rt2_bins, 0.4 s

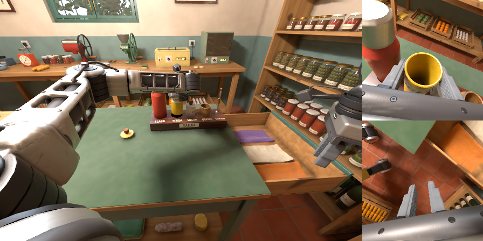R 481 -97 981, 0 -2 -100, 100 -2 0, 22. L 594 419 973, 51 68 -53, 80 -60 0, 58. Base. Head 35 34. Camera 112 51 1235, 67 48 -57, 58 -81 0

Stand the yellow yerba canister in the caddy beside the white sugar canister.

0 128 128 128 128 128 128 204 135 137 117 128 128 130 132 128 128 128 128 128
